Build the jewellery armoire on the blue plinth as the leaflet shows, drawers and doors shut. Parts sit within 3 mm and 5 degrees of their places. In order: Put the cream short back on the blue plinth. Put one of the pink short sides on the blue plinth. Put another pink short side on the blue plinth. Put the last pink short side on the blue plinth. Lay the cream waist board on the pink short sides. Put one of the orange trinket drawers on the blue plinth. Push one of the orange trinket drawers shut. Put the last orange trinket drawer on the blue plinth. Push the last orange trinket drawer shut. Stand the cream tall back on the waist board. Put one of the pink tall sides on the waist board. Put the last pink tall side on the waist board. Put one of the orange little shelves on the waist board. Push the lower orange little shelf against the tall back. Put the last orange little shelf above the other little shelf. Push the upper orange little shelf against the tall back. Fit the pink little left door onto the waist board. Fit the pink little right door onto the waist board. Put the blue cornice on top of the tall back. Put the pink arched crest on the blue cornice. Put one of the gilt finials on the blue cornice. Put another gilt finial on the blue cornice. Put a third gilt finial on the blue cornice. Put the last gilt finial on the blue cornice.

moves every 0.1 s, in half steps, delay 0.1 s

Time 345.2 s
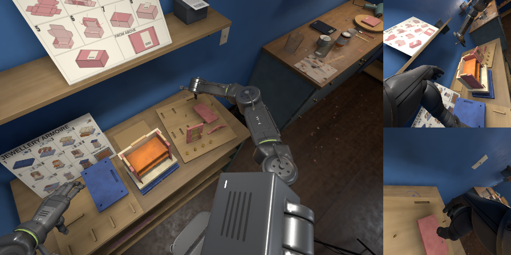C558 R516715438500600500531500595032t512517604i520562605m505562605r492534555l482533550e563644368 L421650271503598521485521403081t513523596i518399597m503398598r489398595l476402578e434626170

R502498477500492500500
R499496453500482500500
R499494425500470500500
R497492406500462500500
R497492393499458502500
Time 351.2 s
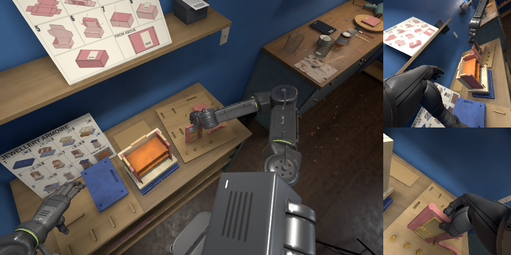C558 R510704378500600500458500591006t512527604i519546605m505546605r492533550l483532546e592637365 L421650271503598521485521403081t513523596i518399597m503398598r489398595l476402578e434626170

R462432377500488500500e431456516
R461434374500488500500e409430515
R458434377500488500500e390400509
R454438380500488500500e375382495
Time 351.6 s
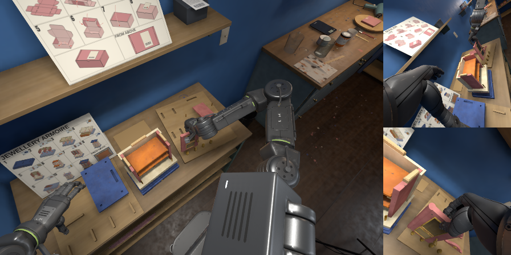C558 R504693359499600501452499588006t512527604i519546605m505546605r492533550l483532546e584631367 L421650271503598521485521403081t513523596i518399597m503398598r489398595l476402578e434626170

R444444384500488500500e360376479
R434450386500488500500e349372459
R420458392500486500500e342374436
R407468400500486500500e345380415
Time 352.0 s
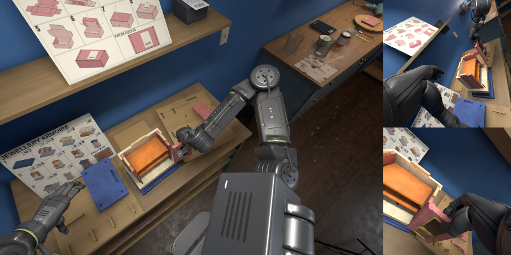C558 R495684341499600501446498584006t512527604i519546605m505546605r492533550l483532546e563613365 L421650271503598521485521403081t513523596i518399597m503398598r489398595l476402578e434626170

R396478410500484500500e355406409
R388486418500486500500e369444416
R382492426500484500500e383480429
R380498431499484502500e394504438
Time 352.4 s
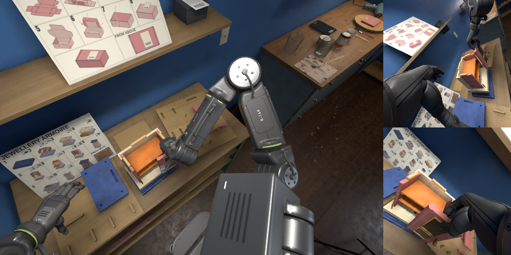C558 R479680326499600502440498580006t512527604i519546605m505546605r492533550l483532546e539597353 L421650271503598521485521403081t513523596i518399597m503398598r489398595l476402578e434626170

R385508443499486502500e407520448
R398518458498488504500
R430532481e445548486
R459538503501494503500e468548503
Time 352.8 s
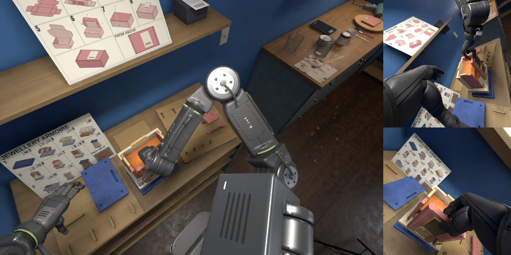C558 R461681317500600502434499575006t512527604i519546605m505546605r492533550l483532546e524598344 L421650271503598521485521403081t513523596i518399597m503398598r489398595l476402578e434626170

R485532513
hold
hold
R504500502499500502500
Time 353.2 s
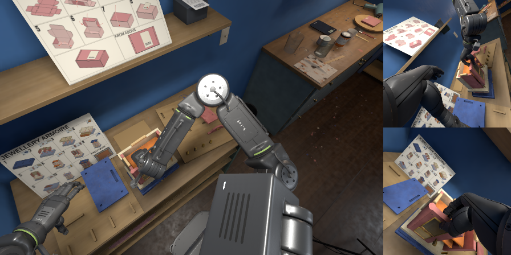C558 R455687317499600502432498574006t512527604i519546605m505546605r492533550l483532546e520604344 L421650271503598521485521403081t513523596i518399597m503398598r489398595l476402578e434626170

R503498499
hold
hold
R502500505
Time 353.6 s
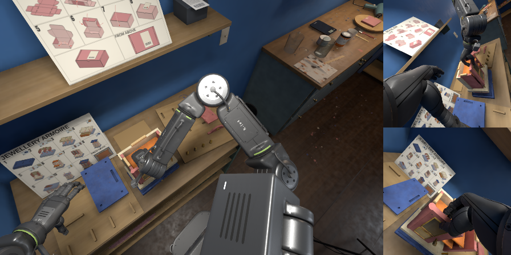C558 R455687317498600502432498574006t512527604i519546605m505546605r492533550l483532546e520605344 L421650271503598521485521403081t513523596i518399597m503398598r489398595l476402578e434626170

R502502510
R500502513
R500502513
R502504510
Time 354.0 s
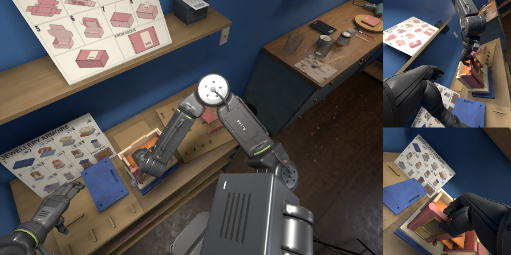C558 R455687318498600501432498574006t512527604i519546605m505546605r492533550l483532546e520605345 L421650271503598521485521403081t513523596i518399597m503398598r489398595l476402578e434626170

R502508505
R503510503
R504512502
R504514500
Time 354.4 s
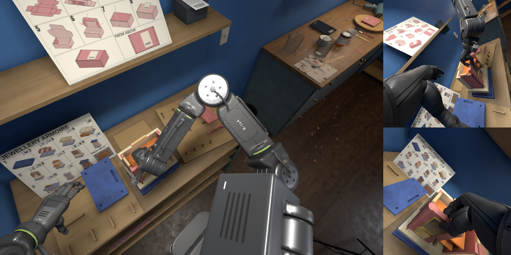C558 R455688320498600501432498574006t512527604i519546605m505546605r492533550l483532546e520606345 L421650271503598521485521403081t513523596i518399597m503398598r489398595l476402578e434626170

R504514500
R504514500
R502514501
R503514499
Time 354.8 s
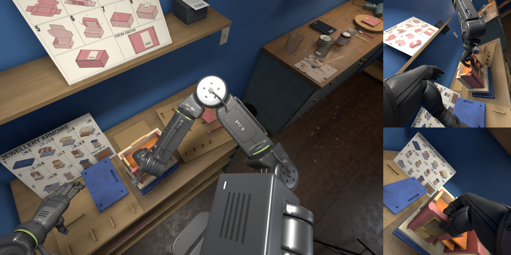C558 R455691320498600501432498574006t512527604i519546605m505546605r492533550l483532546e520608346 L421650271503598521485521403081t513523596i518399597m503398598r489398595l476402578e434626170

R503514499
R504514500
R504512500
R504512500
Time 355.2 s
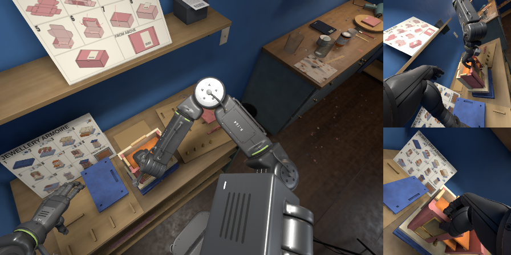C558 R455693320498600501433498574006t512527604i519546605m505546605r492533550l483532546e519609346 L421650271503598521485521403081t513523596i518399597m503398598r489398595l476402578e434626170

R504512500
R503514499
R503514499e493506497
R503514499
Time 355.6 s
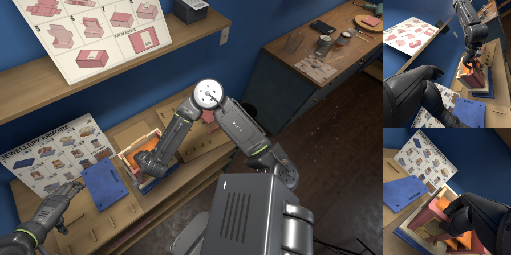C558 R455696320498600502432498574006t512527604i519546605m505546605r492533550l483532546e518611346 L421650271503598521485521403081t513523596i518399597m503398598r489398595l476402578e434626170

R504514502
R504514502
R504512502
R503510499
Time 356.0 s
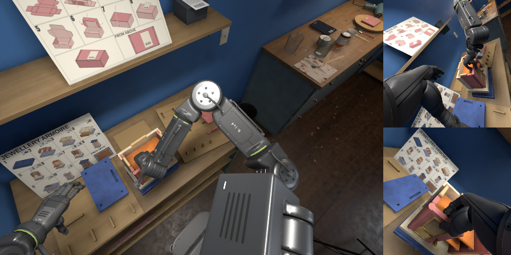C558 R455698320498600502432498574006t512527604i519546605m505546605r492533550l483532546e517612345 L421650271503598521485521403081t513523596i518399597m503398598r489398595l476402578e434626170

hold
hold
hold
Rt503526489i498487494m499488493l499500500
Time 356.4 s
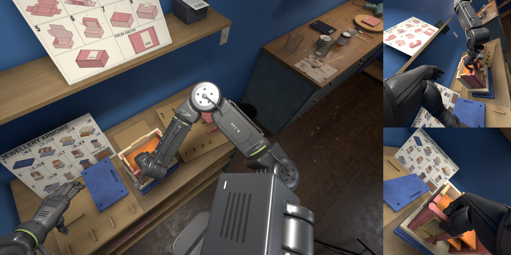C558 R455699320498600502433498574006t512527604i519546605m505546605r492533550l483532546e517613345 L421650271503598521485521403081t513523596i518399597m503398598r489398595l476402578e434626170

Rt501508498i499496499m500496499l499500500
Rt500499500i499501500m499500500l501500500
Rt500499500i499502500m498501500l501500500
Rt500499500i500502500m499502500
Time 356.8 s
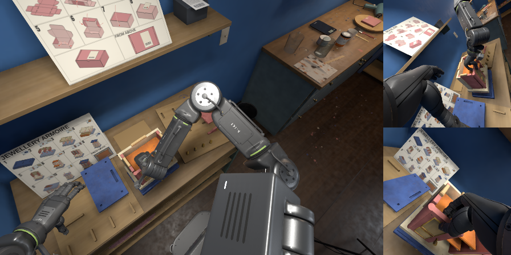C558 R455699320498600502433498574009t512525604i519547606m505547605r492534549l483532545e517613345 L421650271503598521485521403081t513523596i518399597m503398598r489398595l476402578e434626170

Rt500499500i500503500m500503500
Rt500495500i500508500m500508500r500500501l500500501
Rt500490500i500512500m500513500r500500503
Rt500493500i500511500l500501503
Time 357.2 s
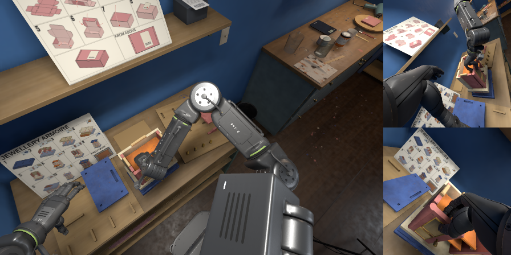C558 R454700320498600501432498574018t512522604i520553605m505552605r492533550l483532546e517613345 L421650271503598521485521403081t513523596i518399597m503398598r489398595l476402578e434626170

Rt500497500
Rr500500502
Rl500500501
R504494502r500500502l500500501
R505470503m501500500l500500501
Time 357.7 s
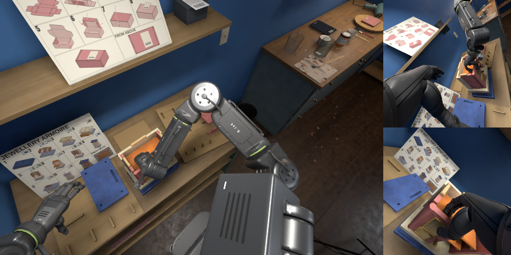C558 R455700320498600501432498574032t512517604i520562605m505561605r492533553l482533549e517613345 L421650271503598521485521403081t513523596i518399597m503398598r489398595l476402578e434626170

R513444506499496502500
R530422521501484503500r499500501l500500501e558444522
R550410539502474505500e594432539
R566402553502464505500
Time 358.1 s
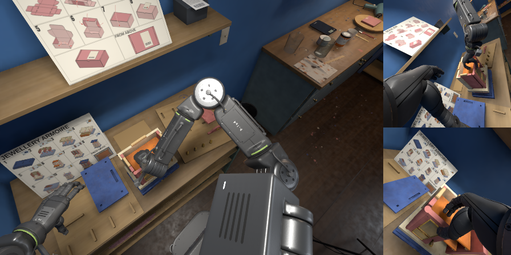C558 R456693321498600501431497572032t512517604i520562605m506561605r492533555l482532550e520609347 L421650271503598521485521403081t513523596i518399597m503398598r489398595l476402578e434626170

R576400559503460508500
R580402561503456508500
R582404562503454508500e679480547
R582408562503454508500e687508544
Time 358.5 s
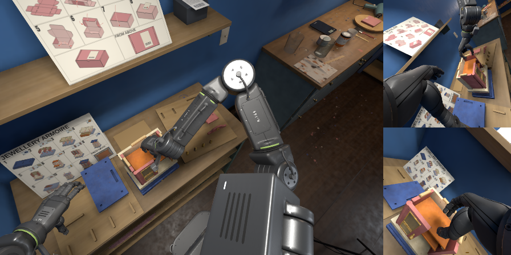C558 R466678329493600502418493557032t512517604i520562605m506561605r491533555l482532550e542599355 L421650271503598521485521403081t513523596i518399597m503398598r489398595l476402578e434626170

R583414563503454508500e689538539
R584422565503454508500e683556527
R584430565503452508500e673574516
R585438568503452508500
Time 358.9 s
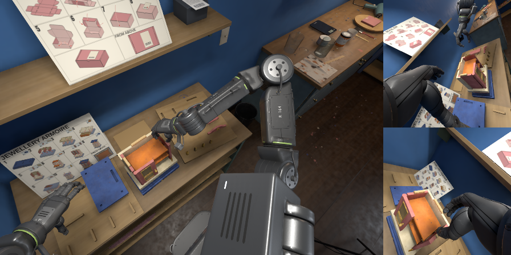C558 R478665339489599501407489535032t512517604i520562605m506561605r491533555l482532550e571602361 L421650271503598521485521403081t513523596i518399597m503398598r489398595l476402578e434626170

R585448568503452508500
R584456567503452508500
R583462565503452508500
R579468563503454508500
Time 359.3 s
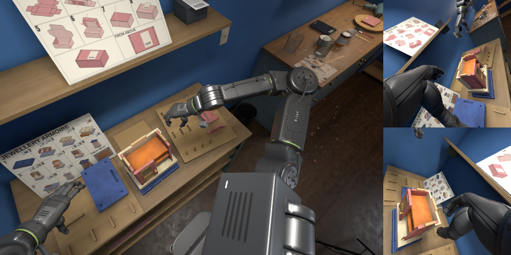C558 R491656350485599499402485510032t512517604i520562605m506561605r491533555l482532550e595614361 L421650271503598521485521403081t513523596i518399597m503398598r489398595l476402578e434626170

R576472559503456508500
R564478552503462508500
R552482540502468505500
R535488525
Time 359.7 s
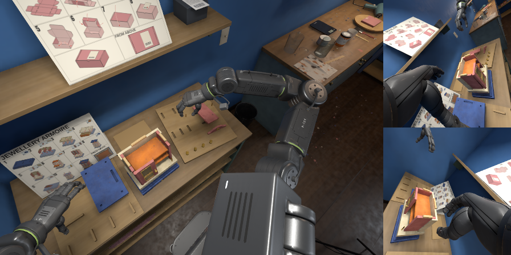C558 R502651359480598497403480487032t512517604i520562605m506561605r491533555l482532550e606625357 L421650271503598521485521403081t513523596i518399597m503398598r489398595l476402578e434626170

hold
hold
hold
hold
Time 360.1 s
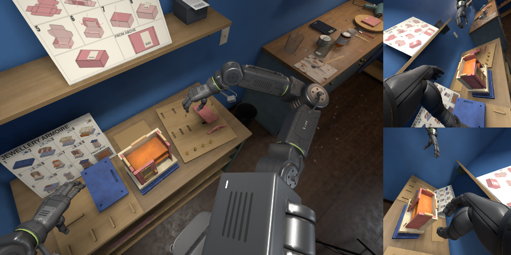C558 R507650362479598495405479479032t512517604i520562605m506561605r491533555l482532550e608627356 L421650271503598521485521403081t513523596i518399597m503398598r489398595l476402578e434626170

hold
B501499497
B502496490
B504491480
B506486469
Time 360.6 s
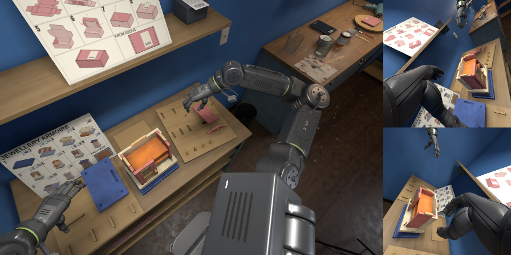C558 R508650363480598496404479480032t512517604i520562605m506561605r491533555l482532550e610627356 L421650272504598521484521404081t513523596i518399597m503398598r489398595l476402578e433626172

B508482459
B509478450
L505498503 B510474442
B511471435
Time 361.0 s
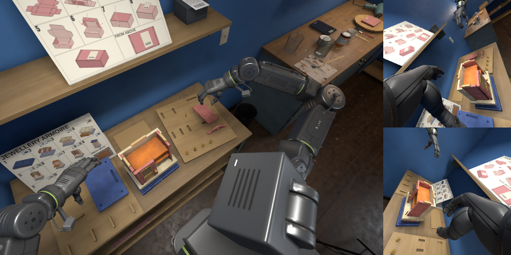C558 R524650374479598498403479490032t512517604i520562605m506561605r491533555l482532550e625627356 L428650294506598520473521406081t513523596i518399597m503398598r489398595l476402578e429626192

B512469428
B513466423
B514464419
B514463418
